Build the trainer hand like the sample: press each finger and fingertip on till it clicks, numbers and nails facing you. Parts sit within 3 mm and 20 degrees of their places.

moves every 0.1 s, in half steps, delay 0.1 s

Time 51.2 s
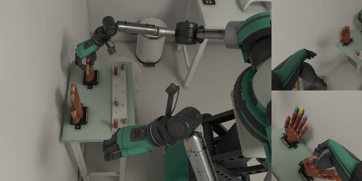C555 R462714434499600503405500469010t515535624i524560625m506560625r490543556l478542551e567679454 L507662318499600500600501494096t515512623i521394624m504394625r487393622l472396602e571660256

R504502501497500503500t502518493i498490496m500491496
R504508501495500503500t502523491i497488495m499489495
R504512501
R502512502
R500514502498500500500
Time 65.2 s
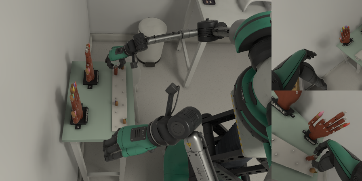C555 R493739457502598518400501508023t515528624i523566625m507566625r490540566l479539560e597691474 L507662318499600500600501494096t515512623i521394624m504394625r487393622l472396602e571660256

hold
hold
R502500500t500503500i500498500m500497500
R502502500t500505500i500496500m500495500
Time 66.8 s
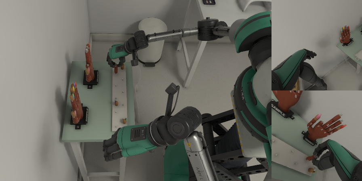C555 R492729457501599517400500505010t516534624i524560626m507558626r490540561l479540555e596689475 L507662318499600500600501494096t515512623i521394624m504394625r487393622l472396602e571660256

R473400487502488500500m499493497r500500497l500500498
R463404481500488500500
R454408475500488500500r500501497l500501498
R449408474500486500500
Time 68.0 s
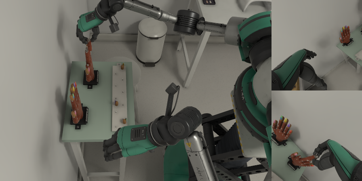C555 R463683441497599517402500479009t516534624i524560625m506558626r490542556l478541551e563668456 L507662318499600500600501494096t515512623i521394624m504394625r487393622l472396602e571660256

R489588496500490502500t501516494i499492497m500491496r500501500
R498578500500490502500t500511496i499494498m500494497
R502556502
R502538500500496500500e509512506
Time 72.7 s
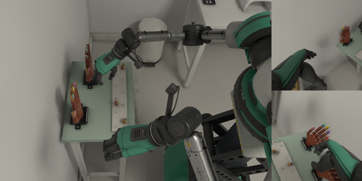C555 R487717410495600507415500448029t515525625i523569625m506569625r490540565l479539559e579689461 L507662318499600500600501494096t515512623i521394624m504394625r487393622l472396602e571660256

R556560429495484497500
R556560429495484497500
R557560431497484497500
R555560433497484497500
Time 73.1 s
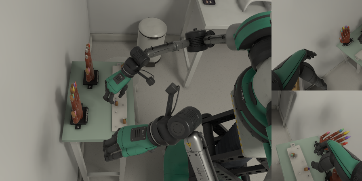C555 R498728397496600505420500439029t515525625i523569625m506569625r490540566l479539560e584696459 L507662318499600500600501494096t515512623i521394624m504394625r487393622l472396602e571660256

R547556441495486497500
R537550453496488499500
R523540473498492498500
R512532487
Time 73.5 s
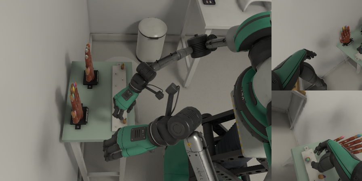C555 R506739387498600503426500433029t515525625i523569625m506569625r490540566l479539560e587700457 L507662318499600500600501494096t515512623i521394624m504394625r487393622l472396602e571660256

R502518498
hold
hold
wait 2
R498516502t500503499m500499500
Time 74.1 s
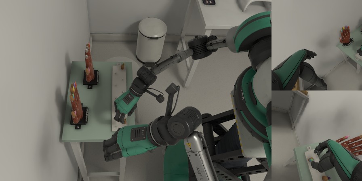C555 R506741387498600502426500433029t515525625i523569625m506569625r490540566l479539560e588701456 L507662318499600500600501494096t515512623i521394624m504394625r487393622l472396602e571660256

R499532504t500511498i500496499m500496499r500500499l500500499
R501538504500498500500t500503500i500499500m500499500r500500501l500499500
R500530500t501509498i500496499m500496499r500500498l500500499
R500518500t500495501i500500501m500500501r500500501l500500501
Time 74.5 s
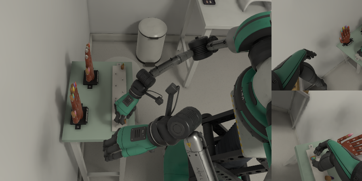C555 R506748388498600502427500432020t515532624i523566625m506566625r490540566l479539559e589702456 L507662318499600500600501494096t515512623i521394624m504394625r487393622l472396602e571660256

hold
Rr500500501
R500498500
Rt500503500i500496500m500497500
R500500500t500506500i500494500m500495500
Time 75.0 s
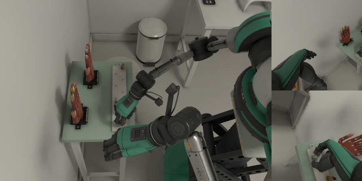C555 R506749388498600502427500432023t515528624i523566626m506566626r490540566l479539560e589702456 L507662318499600500600501494096t515512623i521394624m504394625r487393622l472396602e571660256

R500502500i500494500m500494500
Rt500505500i500494500m500494500
Rt500504500i500494500m500494500
Rt499500500i500493500m500494500
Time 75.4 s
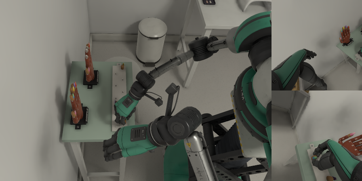C555 R506749388498600502427500432011t515533625i524558626m506559626r490540566l479539560e589702456 L507662318499600500600501494096t515512623i521394624m504394625r487393622l472396602e571660256

Rt500504499i500497499m500498499l500500499
Rt501512496i499496497m500496497r500500498l500500498
Rt502519493i499495497m500495496r500500497l501500497
Rt502519493i498493497m500493496r500500497
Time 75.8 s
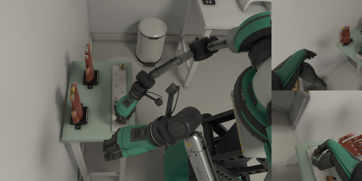C555 R506749388498600502427500432009t515534624i524557625m506558625r490540565l478539559e589702456 L507662318499600500600501494096t515512623i521394624m504394625r487393622l472396602e571660256

R500496500t501517494i498491497m499492496r500500497l501501497
R500478500t501515495m499491496r500500497
R498454502500502500500r500500497l500500498
R494426509500506500500r500500497l500500498
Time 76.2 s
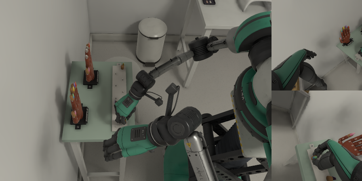C555 R506745388498600502426500432008t515535624i524557625m506558625r490540561l479540555e588701456 L507662318499600500600501494096t515512623i521394624m504394625r487393622l472396602e571660256

R486408519500508500500
R473406536500510500500r500501497l500501498
R460414551502510500500
R448428564502510500500
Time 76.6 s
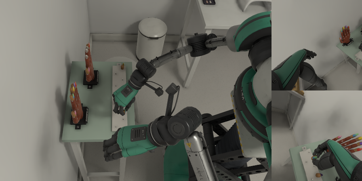C555 R500727394498600503422500437008t515535624i524557625m506558625r490541558l479541553e584696459 L507662318499600500600501494096t515512623i521394624m504394625r487393622l472396602e571660256

R442440572500510500500r500501499l500501498
R439448576500510500500
R439446578500510500500
R439446576500510502500r499501499
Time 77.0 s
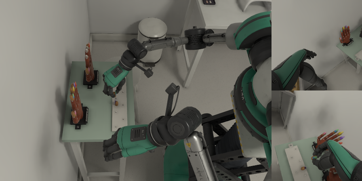C555 R490716407498600503418500442008t515535624i524557625m506558625r490542557l478541551e579689461 L507662318499600500600501494096t515512623i521394624m504394625r487393622l472396602e571660256

R441446576500512502500
R439448576502512502500
R439446576502510500500
R438446574502510500500
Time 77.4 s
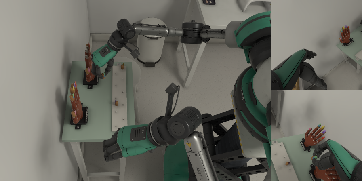C555 R476704425498600503414500449008t515535624i524557625m506558625r490542556l478542551e572681460 L507662318499600500600501494096t515512623i521394624m504394625r487393622l472396602e571660256

R442448574500510502500
R449456566500508502500
R455466557502508502500
R468484540
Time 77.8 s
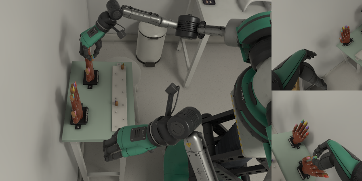C555 R466696437498600503411499454008t515535624i524557625m506558625r490542556l478542551e565672457 L507662318499600500600501494096t515512623i521394624m504394625r487393622l472396602e571660256

R481500525502504502500
R492506510500502500500
hold
hold
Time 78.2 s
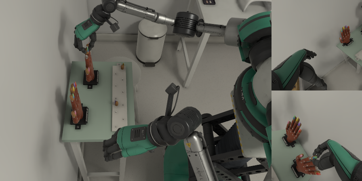C555 R462695442498600503410500456008t515535624i524557625m506558625r490542556l478542551e564670456 L507662318499600500600501494096t515512623i521394624m504394625r487393622l472396602e571660256

hold
hold
R500506500497490505500t502522492i498488495m500489495r500501500
R502512500493480508500t502523491i497487495m500488494
R502516502493484506500t502524491
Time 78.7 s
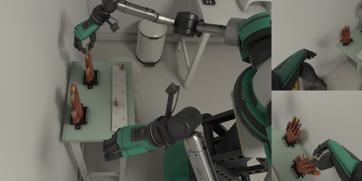C555 R462696441495600501413496451007t515535624i524557625m507558625r490543556l478542551e564671457 L507662318499600500600501494096t515512623i521394624m504394625r487393622l472396602e571660256

R502516500m499487494
R500516500
R500516500
R502522502
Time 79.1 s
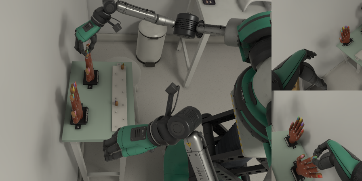C555 R462699441494600499415494448007t515536624i523557626m507559626r490543556l478542551e565672457 L507662318499600500600501494096t515512623i521394624m504394625r487393622l472396602e571660256

R502528502
R502532502
R503538503
R503542503
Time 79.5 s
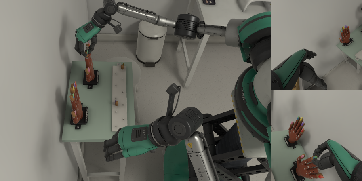C555 R462700441492600499415493448007t515536624i523557626m507559625r490543556l478542551e566673457 L508662318499600500600501494096t515512623i521394624m504394625r487393622l472396602e571660256

R501544504
hold
hold
hold
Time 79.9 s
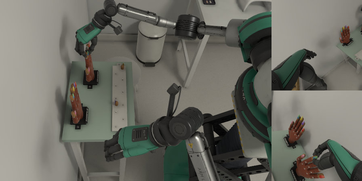C555 R462701441492600499415492448007t514536624i523557625m507559625r490543556l478542551e566674457 L508662318499600500600501494096t515512623i521394624m504394625r487393622l472396602e571660256

R500516502t503518493i499490496m499490495
R500498502t501506498i500497499m500497499
R500496500t500499500i500501500m501500500
R500492500t500499500i499501500m500501500
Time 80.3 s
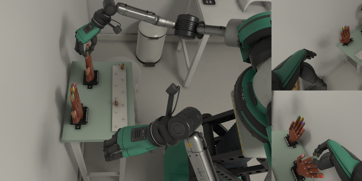C555 R462700441494600499415494448009t515534624i524558626m507559626r490543556l478542551e565673457 L507662318500600500600501494096t515512623i521394624m504394625r487393622l472396602e571660256

R502474500t499499500i499502500m500502500
R506450501t500498500i499502500m500503500
R519434510502500500500t500495500i500506500m500506500r500499501l500499501
R536438523502502500500t500492500i500509500m500508500r500500503
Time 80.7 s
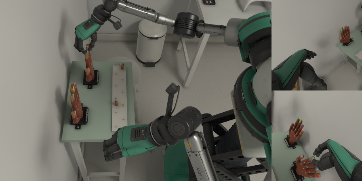C555 R464692442494600500415495448016t514532624i523561626m507563626r490543556l478541551e565670458 L507662318499600500600501494096t515512623i521394624m504394625r487393622l472396602e571660256

R553486536502504498500i501508500r500498505l501498505e541514549
R564544544r500499503l501499504e561538557
R567580545500502498500t501498500r500497504
R566586543500502498500r500498504l500500502
